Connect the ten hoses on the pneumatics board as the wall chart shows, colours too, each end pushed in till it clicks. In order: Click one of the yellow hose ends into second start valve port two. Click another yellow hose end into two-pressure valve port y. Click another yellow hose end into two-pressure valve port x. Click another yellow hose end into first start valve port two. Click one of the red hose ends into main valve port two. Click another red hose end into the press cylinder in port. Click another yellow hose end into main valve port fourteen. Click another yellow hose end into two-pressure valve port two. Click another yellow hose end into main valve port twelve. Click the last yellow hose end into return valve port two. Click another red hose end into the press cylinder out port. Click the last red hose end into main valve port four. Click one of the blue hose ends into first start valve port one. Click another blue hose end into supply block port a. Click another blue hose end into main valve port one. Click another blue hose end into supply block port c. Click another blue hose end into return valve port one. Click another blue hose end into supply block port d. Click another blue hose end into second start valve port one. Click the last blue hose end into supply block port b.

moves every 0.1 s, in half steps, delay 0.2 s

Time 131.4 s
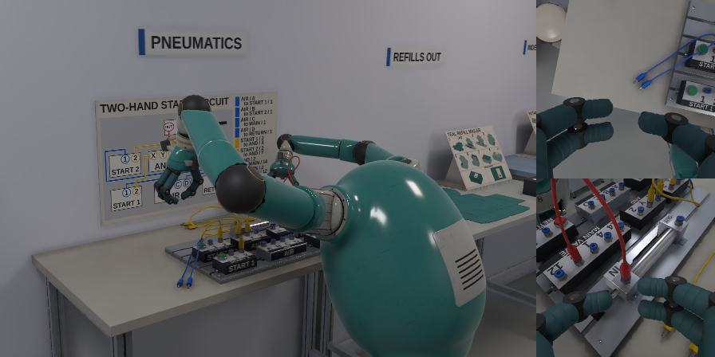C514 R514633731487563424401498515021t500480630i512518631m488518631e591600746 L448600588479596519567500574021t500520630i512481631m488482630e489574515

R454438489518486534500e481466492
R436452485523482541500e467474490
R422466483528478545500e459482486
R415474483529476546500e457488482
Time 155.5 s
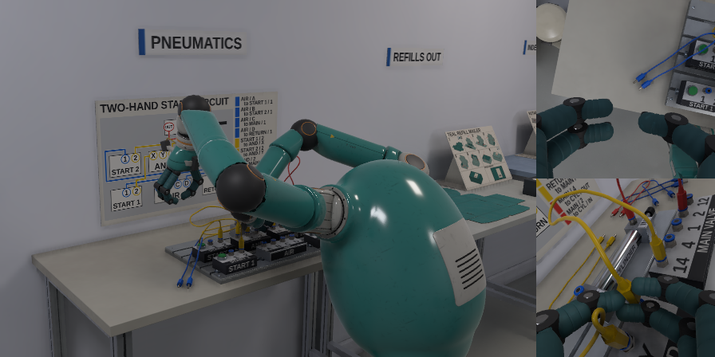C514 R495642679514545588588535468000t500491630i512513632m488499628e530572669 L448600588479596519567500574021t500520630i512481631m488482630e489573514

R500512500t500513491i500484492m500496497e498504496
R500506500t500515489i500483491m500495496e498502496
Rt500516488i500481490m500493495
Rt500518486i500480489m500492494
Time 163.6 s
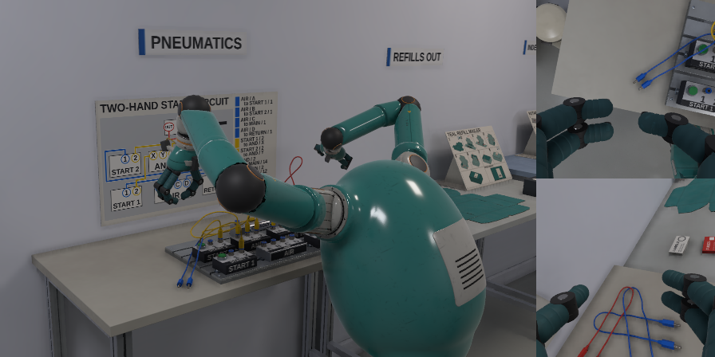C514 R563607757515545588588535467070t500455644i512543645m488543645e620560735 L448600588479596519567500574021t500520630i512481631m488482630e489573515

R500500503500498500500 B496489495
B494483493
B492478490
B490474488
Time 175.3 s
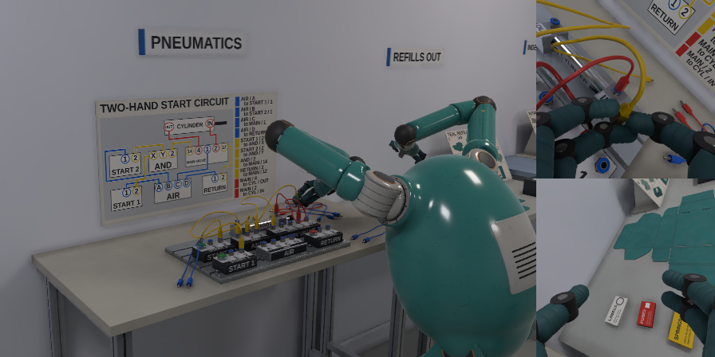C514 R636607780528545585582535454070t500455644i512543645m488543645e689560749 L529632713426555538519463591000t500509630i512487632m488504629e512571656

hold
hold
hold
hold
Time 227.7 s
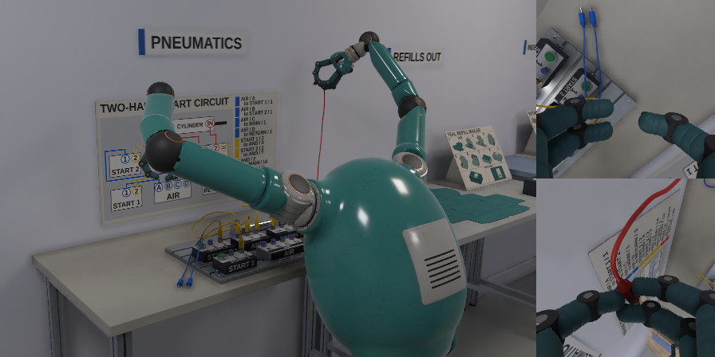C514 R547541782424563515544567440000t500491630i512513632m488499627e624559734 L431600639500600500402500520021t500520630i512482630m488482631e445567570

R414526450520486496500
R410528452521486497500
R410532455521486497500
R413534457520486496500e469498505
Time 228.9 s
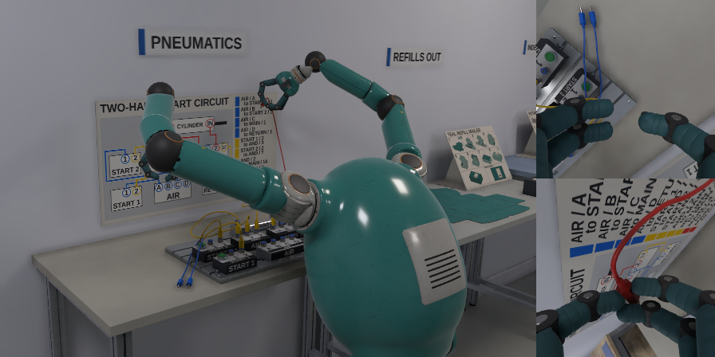C514 R497560757425563519561578484000t500491630i512513632m488499628e605559737 L431600639500600500402500520021t500520630i512482630m488482631e445567570

R418532448520486496500e434496485
R418530446521486494500e433496480
R420530442521486494500e431496476
R421526435520486496500
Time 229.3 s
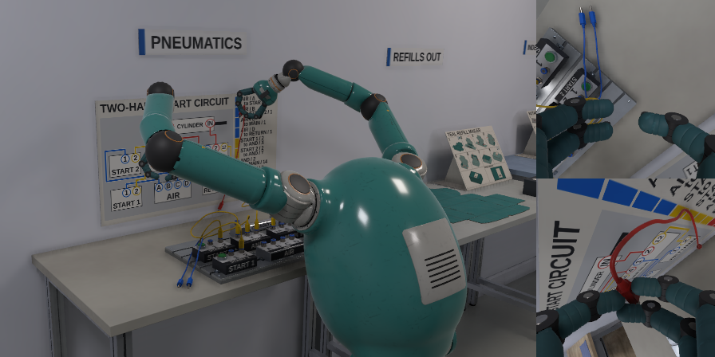C514 R478566746425563520565576502000t500491630i512513632m488499628e591558734 L431600639500600500402500520021t500520630i512482630m488482631e445567570

R427526432520486496500
R429520426520486496500
R436514421520488496500e437490454
R448512416520488496500e447484452
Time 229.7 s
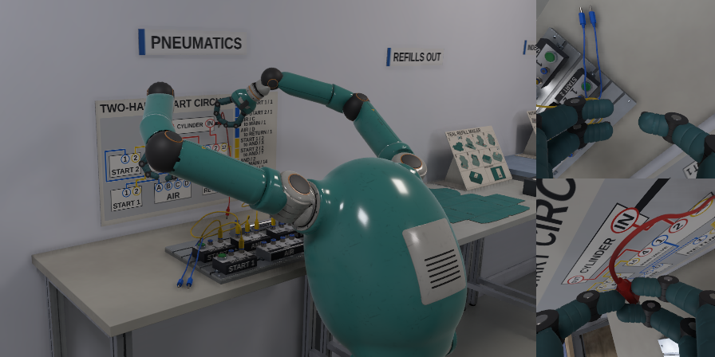C514 R461573733426563522567571520000t500491630i512513632m488499628e575558729 L431600639500600500402500520021t500520630i512482630m488482631e445567570

R478526415521488497500
R511542423521488497500
R539560442522490495500
R555568457524490497500
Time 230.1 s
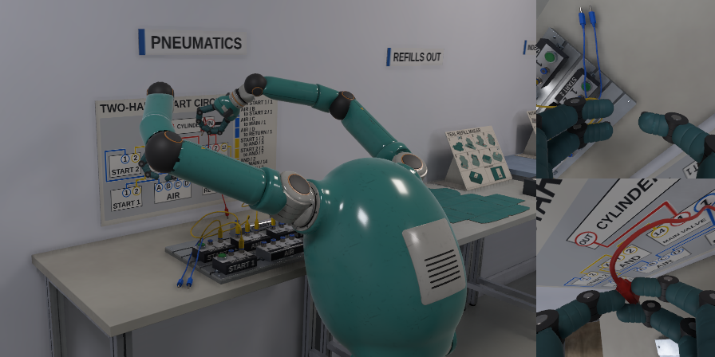C514 R450576715426563524567565537000t500491630i512513632m488499628e564555720 L431600639500600500402500520021t500520630i512482630m488482631e445567570

R560574470521490497500e533494517
R558578476520490496500t500507496i500484491
R555580481521492494500t500508495i500484490m500498499
R553584484521492494500t500508496m500499499
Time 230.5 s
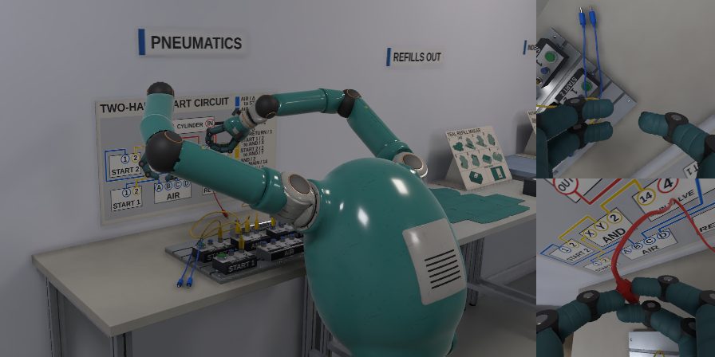C514 R460591705425560529565556552000t500491630i512513632m488499628e570554723 L431600639500600500402500520021t500520630i512482630m488482631e445567570

R549586486521492494500
R543588489524490494500
R536592491524490494500
R528592495519492493500
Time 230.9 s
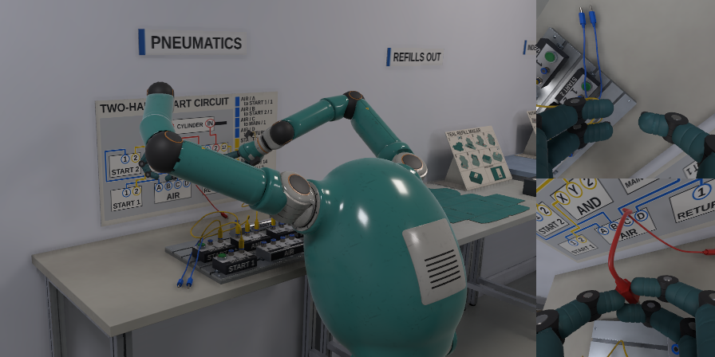C514 R471608701425557534563544564000t500490631i512512632m488499628e572556726 L431600639500600500402500520021t500520630i512482630m488482631e445567570

R517578496512496495500
R508556497
R504530498
hold
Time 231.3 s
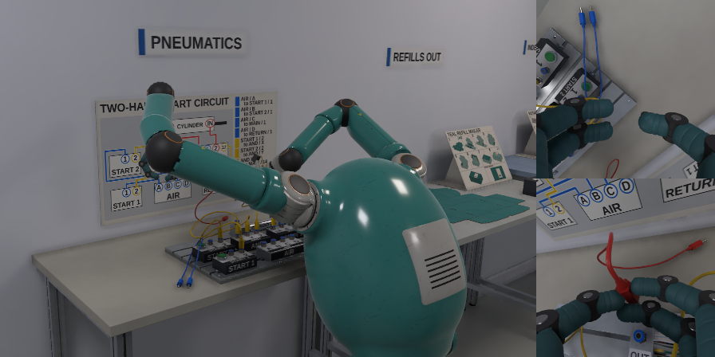C514 R477627700426555538560532573000t500490631i512512632m488499628e567563727 L431600639500600500402500520021t500520630i512482630m488482631e445567570

R499500502
hold
hold
R503504487500500506500
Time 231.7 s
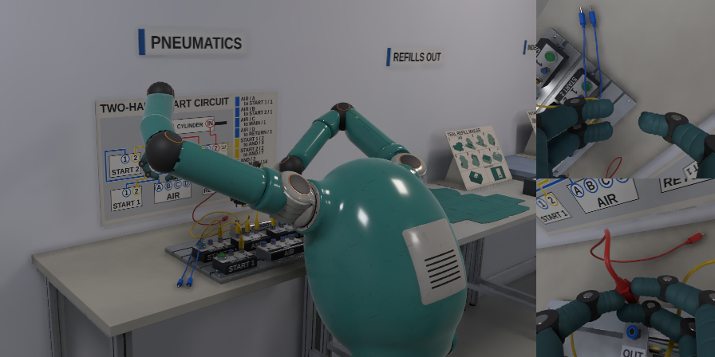C514 R478631700426555538560531573000t500490631i512512632m488499628e565565728 L431600639500600500402500520021t500520630i512482630m488482631e445567570

R506508474502502513500
R508516470502502513500
R506522471502502510500t500510493i500487494
R504524480
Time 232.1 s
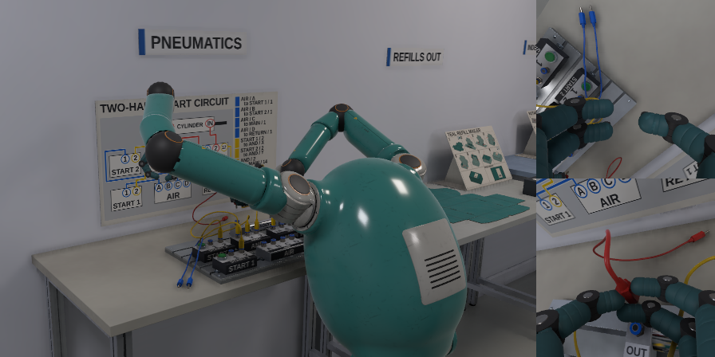C514 R478631697424552539559533573000t500490631i512512632m488499628e563567727 L431600639500600500402500520021t500520630i512482630m488482631e445567570

R502524488
R501522496
R501518498
R500516500
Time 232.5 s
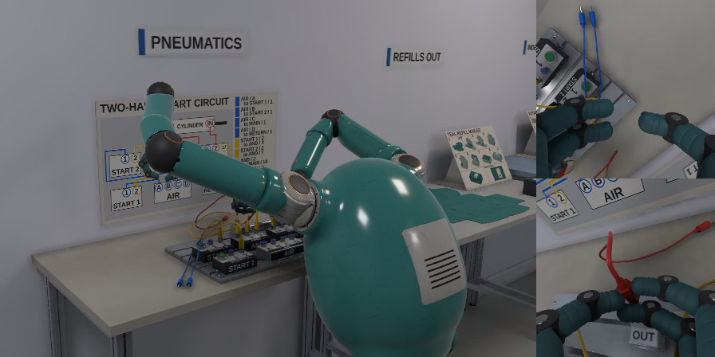C514 R479636693422548540559535573000t500491630i512513632m488499628e558571725 L431600639500600500402500520021t500520630i512482630m488482631e445567570

R500514500
R500512500
R500512500
R500514500
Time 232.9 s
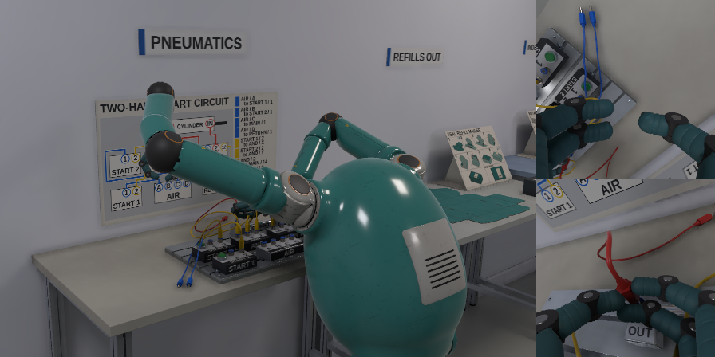C514 R479640693422548540559535573000t500491630i512513632m488499628e556574725 L431600639500600500402500520021t500520630i512482630m488482631e445567570

R500516500t500512492i500485493m500497498
Rt500514490i500484492m500495497
Rt500516488i500482490m500494496
Rt500517487i500481489m500493495
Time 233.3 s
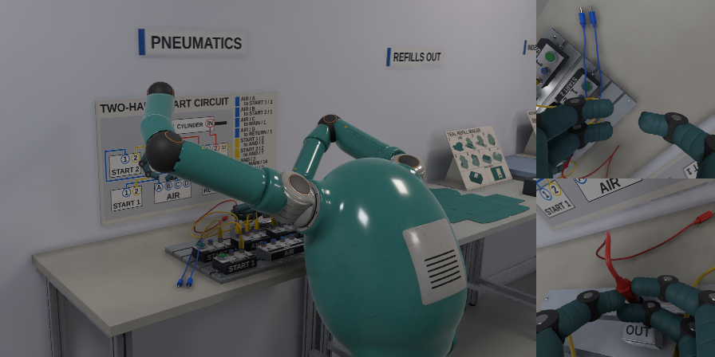C514 R479642693422547540559535573000t500491630i512513632m488499628e556576725 L431600639500600500402500520021t500520630i512482630m488482631e445567570

Rt500519485i500479488m500492494
Rt500520484i500478487m500491493
R500510500
R500512500
R500516500
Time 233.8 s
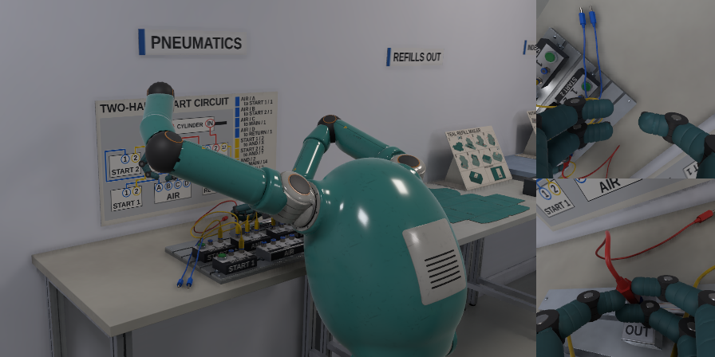C514 R479642693422547540558535573000t500491630i512513632m488498628e555576725 L431600639500600500402500520021t500520630i512482630m488482631e445567570

R501524498
R503528500
R503532500
hold
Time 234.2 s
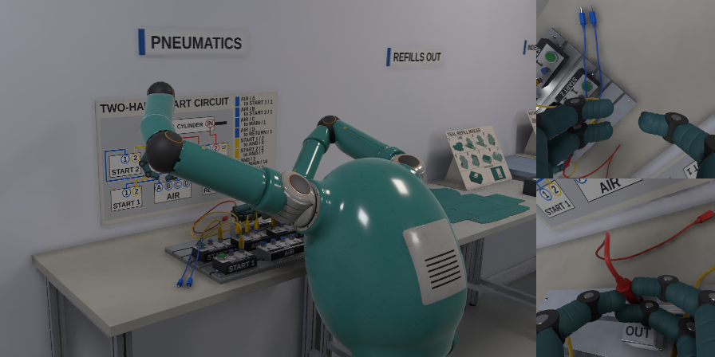C514 R479642693421546540558535573000t500491630i512513632m488498627e555576725 L431600639500600500402500520021t500520630i512482630m488482631e445567570

R503528500
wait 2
R503530500
R503532500
R503534500
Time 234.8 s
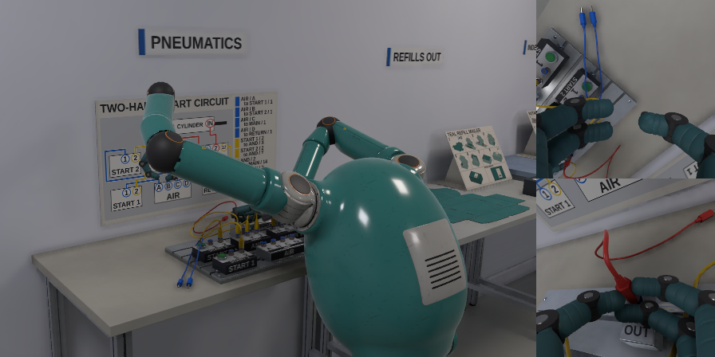C514 R479643693421546541558535573000t500491630i512513632m488497627e555577725 L431600639500600500402500520021t500520630i512482630m488482631e445567570

R503534500
hold
hold
hold
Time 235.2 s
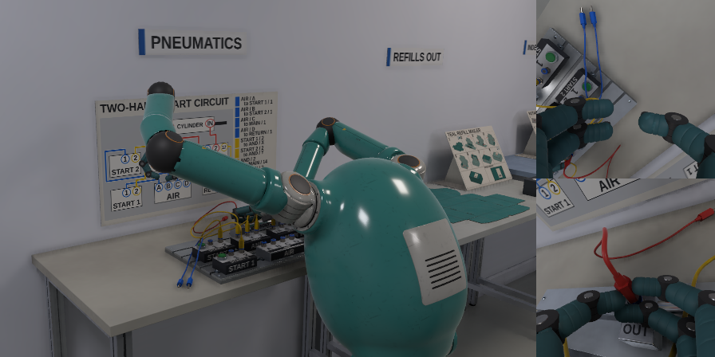C514 R479644693421546540558535573000t500491630i512513632m488497627e554578725 L431600639500600500402500520021t500520630i512482630m488482631e445567570

hold
R500510500
R500500500
R499498502
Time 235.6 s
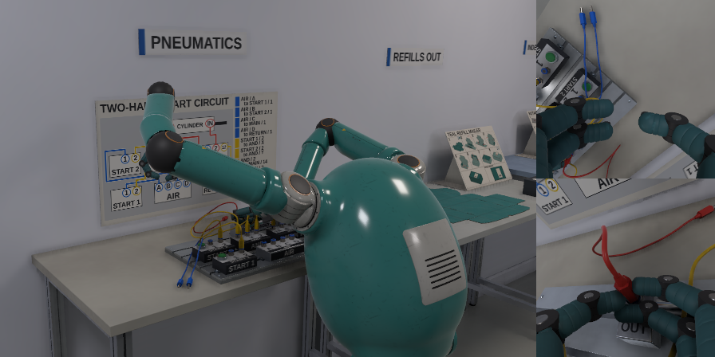C514 R479645692421547540558535573000t500491630i512513632m488497627e554578725 L431600639500600500402500520021t500520630i512482630m488482631e445567570

R499498502
hold
R499498502t500518486i500478487m500493494
Rt500517487i500480489m500493495
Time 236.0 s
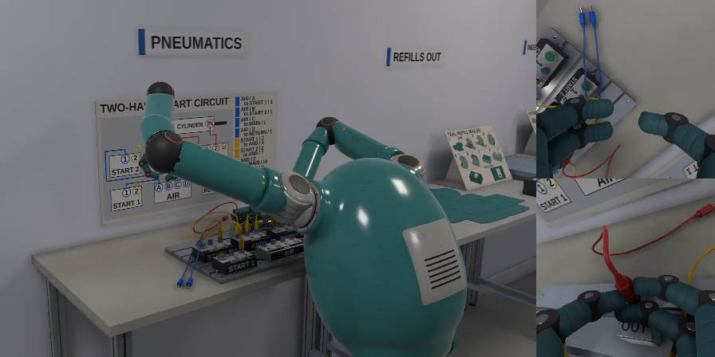C514 R479644692422548540559535573000t500492630i512513633m488497628e554577725 L431600639500600500402500520021t500520630i512482630m488482631e445567570

Rt500509497i500488497m500503503
R500498500t500486510i500507506m500522511
R500496500t500469514i500526512m500541517
R500494500501500498500t500462512i500528510m500538514
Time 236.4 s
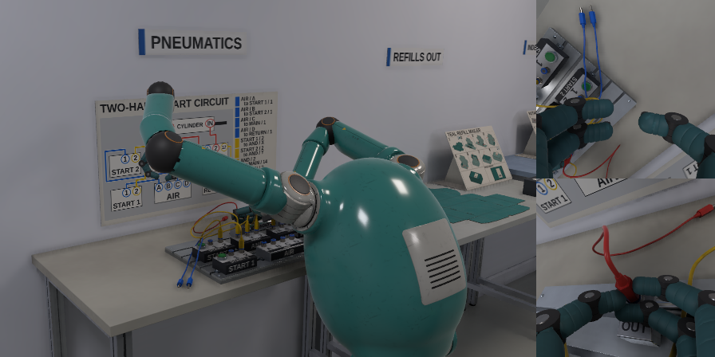C514 R479644692422548540559535573000t500492631i512513634m488499629e555577725 L431600639500600500402500520021t500520630i512482630m488482631e445567570

R503494505t500475505i500527506m500542511
R509492511t500490501i500512502m500545508
R516480509t500498500i500503501m500548505
R521472497i500499500m500532502
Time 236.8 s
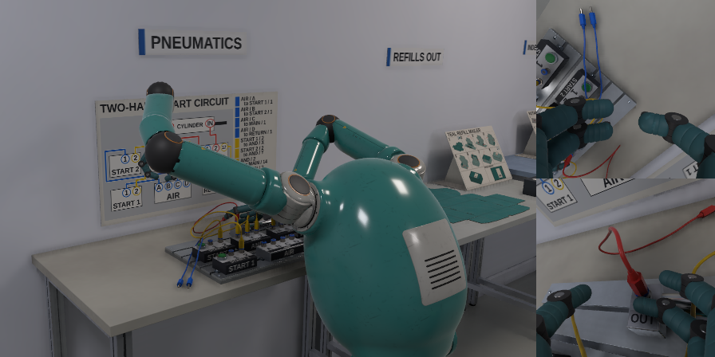C514 R480642690422548539558535574057t500456645i512543645m488518639e554576724 L431600638500600500402500520021t500520630i512482630m488482631e445567570

R526464485m500510500
R527462484m500490501
R527462486m500485501
R526464488m500487501
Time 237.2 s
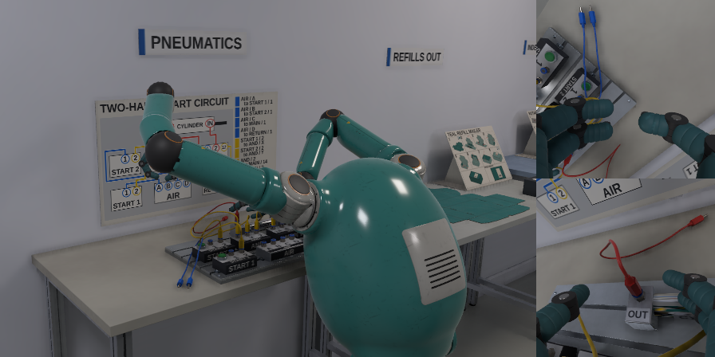C514 R485635689422548540559534573078t500456645i512543646m488559645e557571725 L431600639500600500402500520021t500520630i512482630m488482631e445567570

R526464488m500491500
R524464487m500494500
R524464487
R526464488m500501500
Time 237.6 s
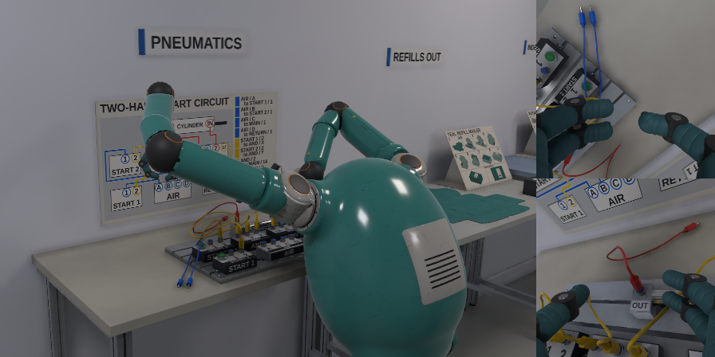C514 R491627687422548540559534573070t500456644i512543646m488543645e561564724 L431600639500600500402500520021t500520630i512482630m488482631e445567570

R527464486
R523466488
R514478493
hold
